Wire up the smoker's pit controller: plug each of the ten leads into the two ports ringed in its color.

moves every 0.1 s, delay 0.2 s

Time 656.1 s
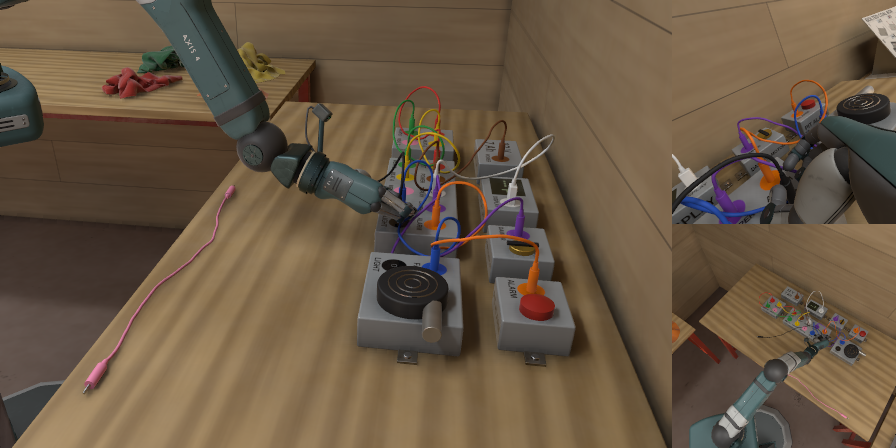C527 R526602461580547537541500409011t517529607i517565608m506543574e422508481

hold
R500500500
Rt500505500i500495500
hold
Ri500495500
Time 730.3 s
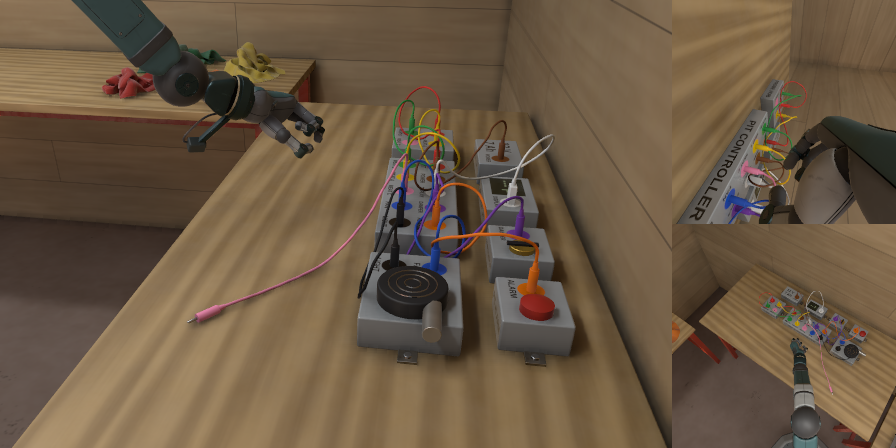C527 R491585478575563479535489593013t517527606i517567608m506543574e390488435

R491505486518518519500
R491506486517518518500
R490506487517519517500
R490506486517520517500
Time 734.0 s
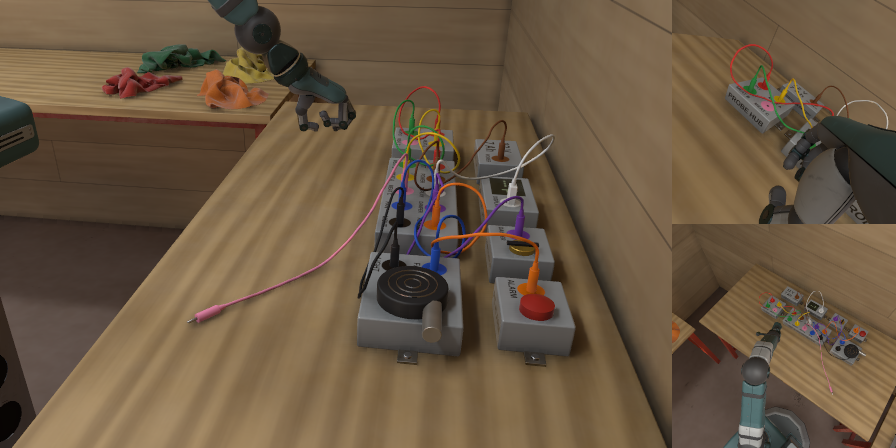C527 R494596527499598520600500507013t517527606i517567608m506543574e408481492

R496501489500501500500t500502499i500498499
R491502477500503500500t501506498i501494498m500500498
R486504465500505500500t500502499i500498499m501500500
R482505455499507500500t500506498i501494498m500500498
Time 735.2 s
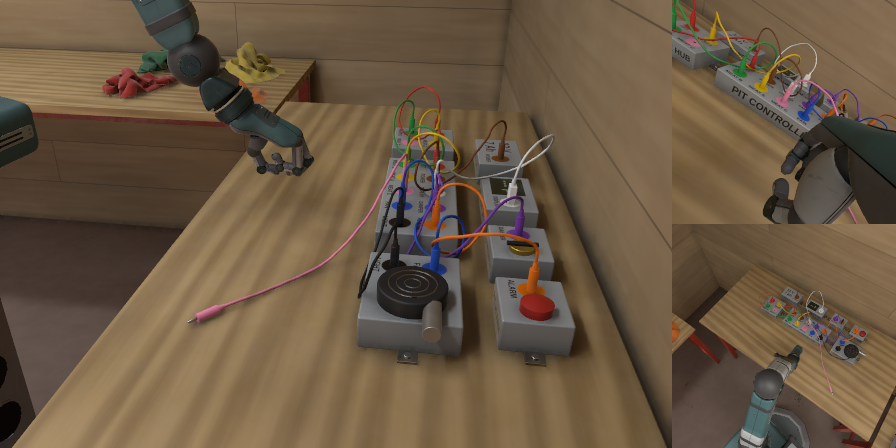C527 R476601482504598517598500479001t518534605i519559606m506543573e402473474

R474508433499516500500
R474508432498516500500
R474508432498516501500
R474508433499516501500
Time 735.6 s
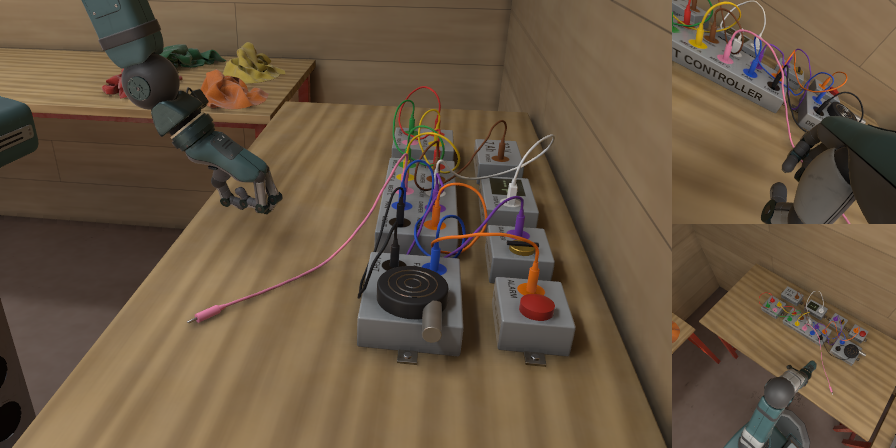C527 R465604455507599515591500459007t518531607i518563608m506543575e399472463

R477507440499514501500
R480506448499512501500
R485504460499509501500
R489503471499506501500
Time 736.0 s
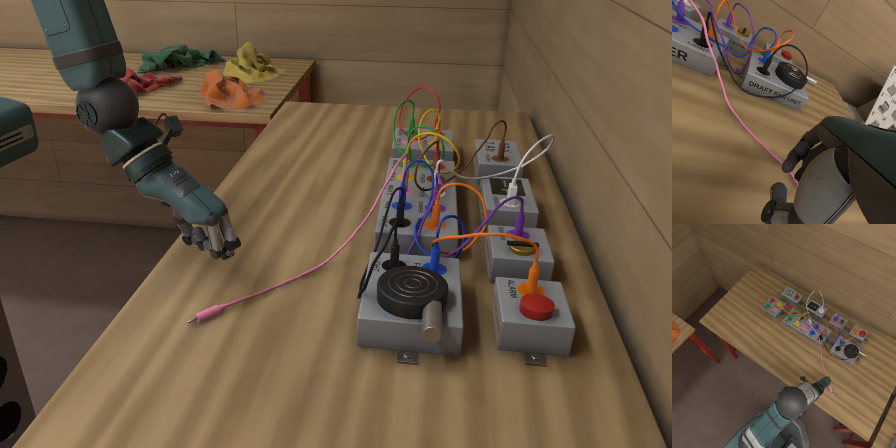C527 R455608429509599512580500440007t518531607i518563608m506543575e397474451

R493502484499503500500
hold
hold
hold
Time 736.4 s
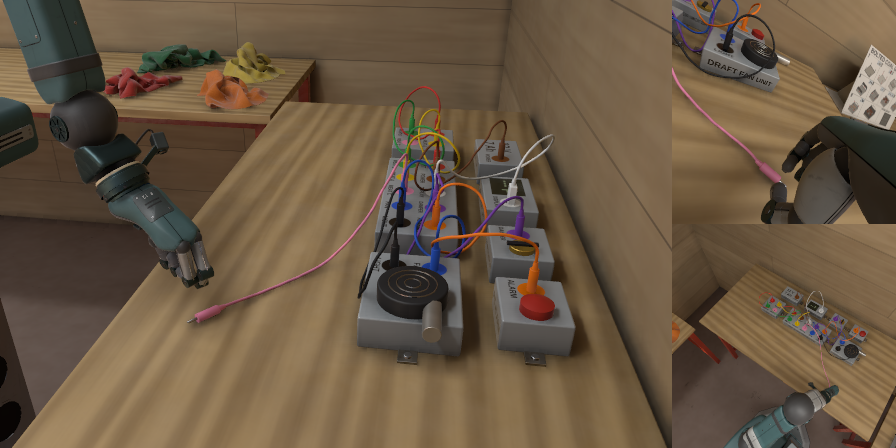C527 R451609417509599511574500432007t518531607i518563608m506543575e396475445

R505504497
R511510495
R517516494500499500500
R518519495
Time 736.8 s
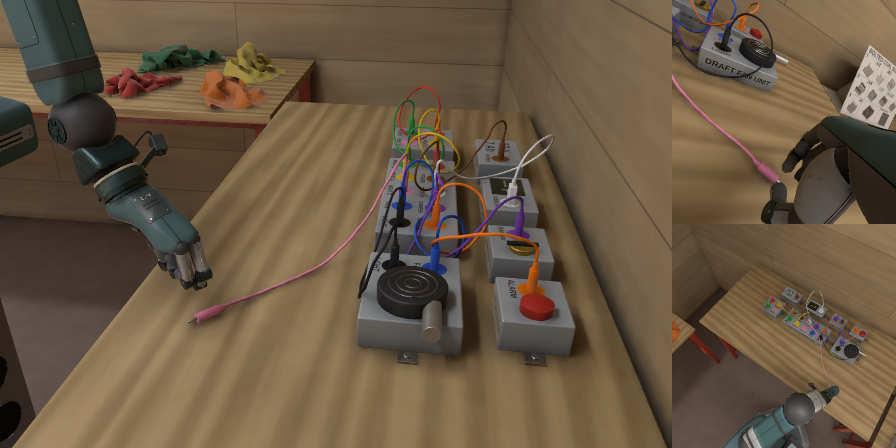C527 R451609416510599510574500432007t518531607i518563608m506543575e396476444

R512519496500499500500
R506518498
R502514499
R500510500t500504500i501496500
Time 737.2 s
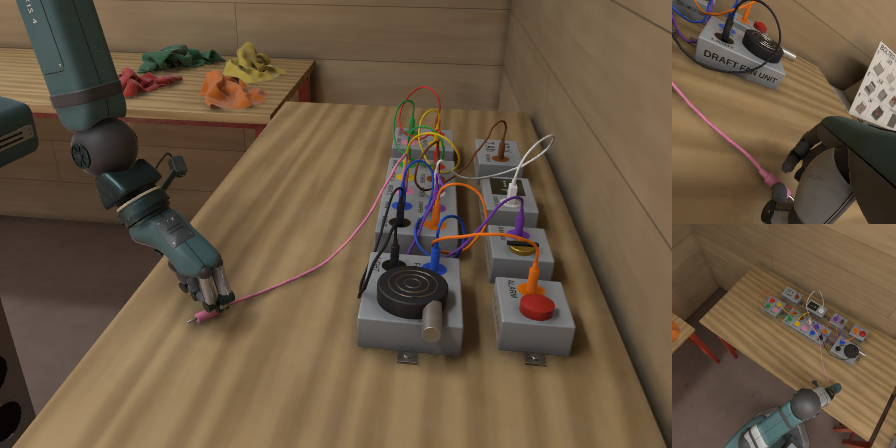C527 R458617414509599510574500433007t518531607i518563608m506543575e403482441

Rt500503499i500498499m500500499
Rt500504500i500497500m500501500
R500501500t500502499i500498499m500500499
Rt500504498i501495498m500500497
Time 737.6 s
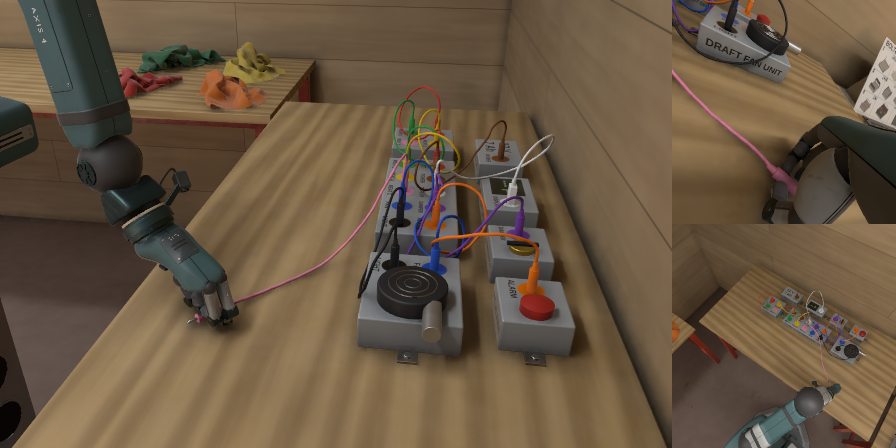C527 R458621414509599510575500433004t518533606i518560607m506543574e406486439

Rt500507496i501493496
R500500500499499500500t501506497i501494497m500500497
R500500500496495501500t501505498i501495498m500500497
R500499500493491501500t500502500i500497500m500500497
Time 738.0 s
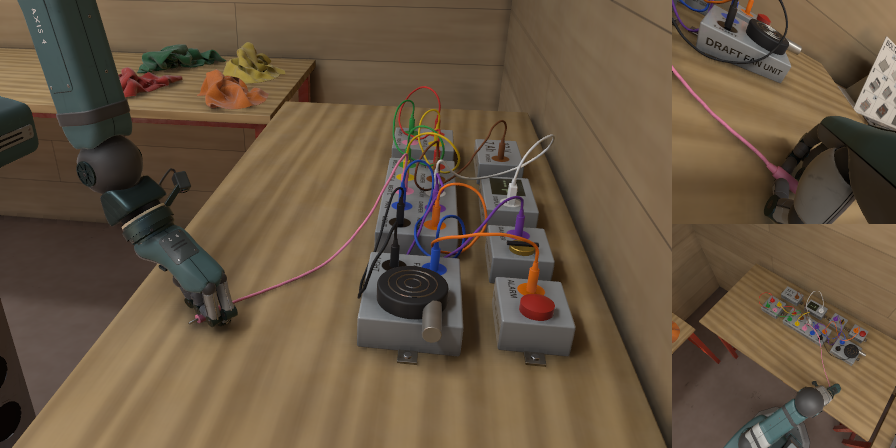C527 R458621414509599510575500433000t518536605i519558606m506543572e406486439

R501499500489486502500t500501500i500498500m500500497
R501500501486483503500m500500497
R501500501484481503500t500501500i500499500m500500497
R500500501483481503500m500501499
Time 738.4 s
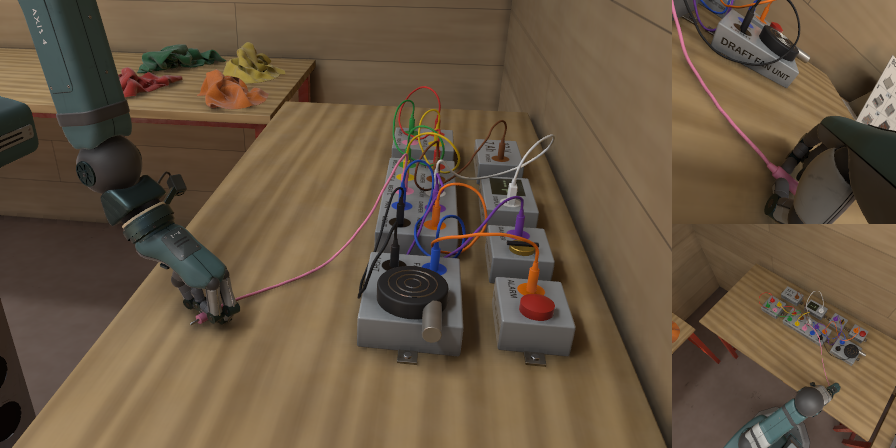C527 R458621414507600501582495443000t518535606i518558607m506543568e406486440

R500501501482481503500t499500500
R500501501481480503500m500500502
R500501501480481504500
R500502501480481504500i500499499
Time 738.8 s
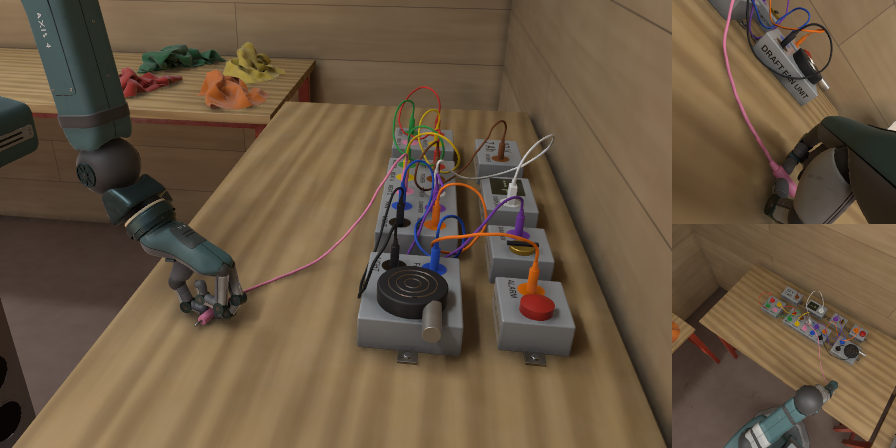C527 R458621413505598479595488470001t518536605i518559608m506544566e408487440

R500502501480482504500t500500501m500500501
R500502501480483504500
R500502501481484503500t501501500i501497498
R500502502482485503500t501503499i501495498m500501498
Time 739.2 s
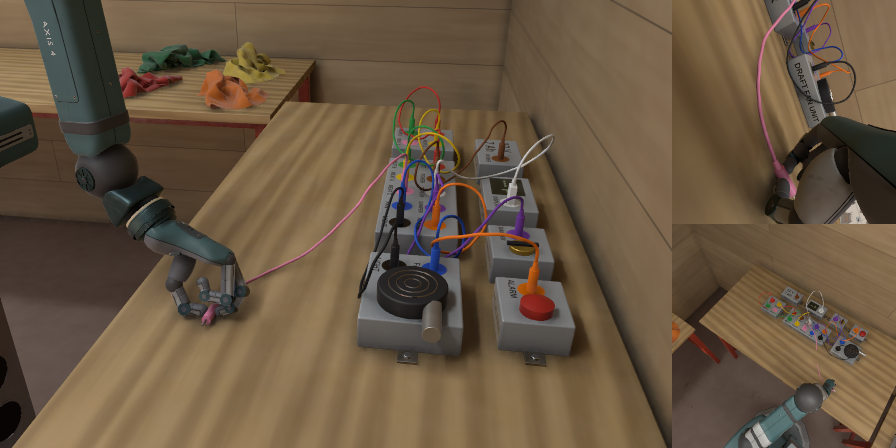C527 R459620412510588453599489501001t517535605i518559608m506544568e410489441

R500502501484487503500t501504499i501495498m500500497
R500501501487490502500t501505498i501494497m500500497
R500500500493495501500t501506498i501493497m500500497
R500498500t501507497m500501498
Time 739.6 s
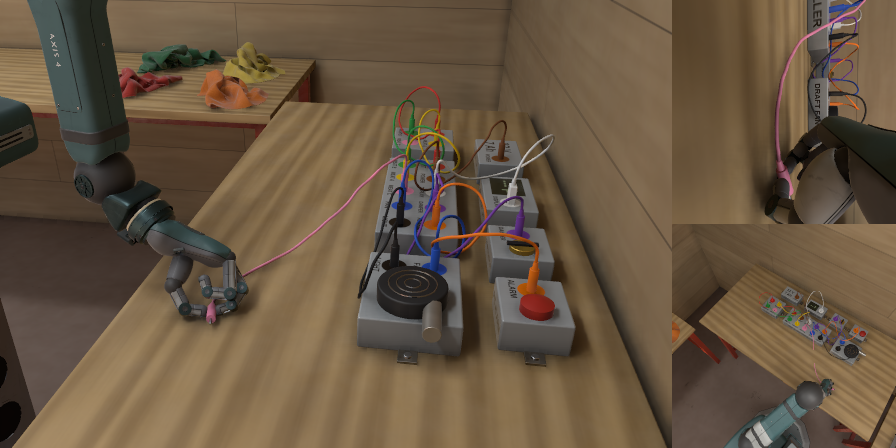C527 R459620412518574435597497524001t518535605i519558607m507544566e412492441

R500494500
R500489500500500500500t501505498i501495498m500501499
R500484500t500503499i500497499
R500481500
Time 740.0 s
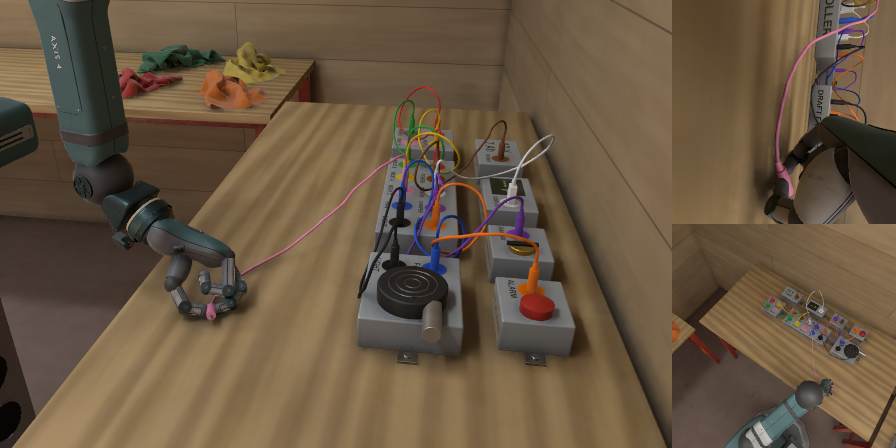C527 R459619412521570431596500529001t518535606i518558607m507545563e412491442

R500487500
Rm500500501
hold
hold
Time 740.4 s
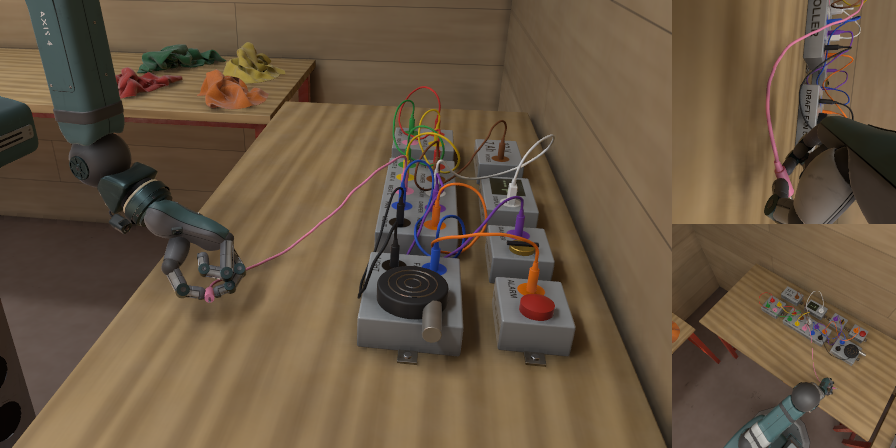C527 R459612412521570431596500529001t518535606i518558607m506545563e408486444

R499500500
hold
hold
R502489503
